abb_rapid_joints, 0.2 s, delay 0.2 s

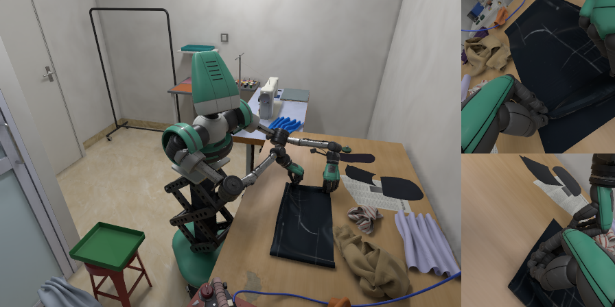R joints 69 -3 -78 89 31 -75 49, 433 223 832, 0 1 -100, 79 62 1, 0, tips 15 42 123, 24 50 124, 6 49 125, -10 43 56, -22 42 51. L joints 54 38 -26 72 78 -84 -59, 589 256 830, 0 0 -100, -34 94 0, 0, tips 16 -38 125, 22 -51 126, 3 -51 125, -13 -47 122, -27 -49 109. Torso joints 208. Base. Camera 904 -955 1731, -52 69 -51, 80 60 -1
T_ROB_R: MoveAbsJ [68.9,-2.7,-78.5,89.4,31.0,-75.0,48.9], vmax, fine, tool0;
T_ROB_R: g_MoveTo 0.0;
T_ROB_R: Set_thumb [15.3,42.2,123.2];
T_ROB_R: Set_index [24.1,49.9,124.4];
T_ROB_R: Set_middle [6.0,48.6,124.7];
T_ROB_R: Set_ring [-10.0,43.0,55.9];
T_ROB_R: Set_little [-21.8,41.8,50.7];
T_ROB_L: MoveAbsJ [53.7,37.5,-26.5,72.3,78.0,-84.5,-58.6], vmax, fine, tool0;
T_ROB_L: g_MoveTo 0.0;
T_ROB_L: Set_thumb [15.5,-37.8,124.9];
T_ROB_L: Set_index [22.2,-51.1,125.9];
T_ROB_L: Set_middle [3.3,-51.1,125.2];
T_ROB_L: Set_ring [-13.0,-47.0,121.9];
T_ROB_L: Set_little [-27.3,-48.7,109.4];
Set_torso [207.6];
Set_base [0.0,0.0,0.0];

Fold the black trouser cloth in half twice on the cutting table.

T_ROB_R: g_MoveTo 21.0;
T_ROB_R: Set_thumb [15.0,22.3,124.2];
T_ROB_R: Set_index [24.2,67.5,125.2];
T_ROB_R: Set_middle [6.4,72.1,124.6];
T_ROB_R: Set_ring [-10.0,41.0,61.9];
T_ROB_R: Set_little [-20.9,39.7,58.9];
T_ROB_L: MoveAbsJ [53.7,37.5,-26.5,72.4,78.0,-84.5,-58.5], vmax, fine, tool0;
T_ROB_L: g_MoveTo 22.7;
T_ROB_L: Set_thumb [15.2,-21.2,124.8];
T_ROB_L: Set_index [22.3,-70.7,126.1];
T_ROB_L: Set_middle [2.5,-71.4,126.2];
T_ROB_L: Set_ring [-14.0,-74.1,123.1];
T_ROB_L: Set_little [-28.5,-72.0,110.6];
Set_base [0.0,0.2,0.0];
